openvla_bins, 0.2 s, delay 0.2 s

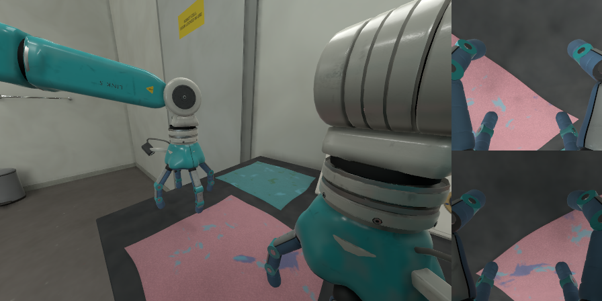R 103 161 143, 0 97 26, -75 -17 64, 103, tips 0 -58 123, 58 0 123, 0 58 123, -58 0 123. L -90 103 354, -1 96 27, -59 -22 78, 103, tips 0 58 123, 58 0 123, 0 -58 123, -58 0 123. Base. Camera 241, 0 -96 -27

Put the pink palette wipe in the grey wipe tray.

129 131 130 128 99 120 208 128 128 128 128 128 128 128 128 128 128 128 128 128 132 129 128 155 135 208 128 128 128 128 128 128 128 128 128 128 128 128 128 128 128
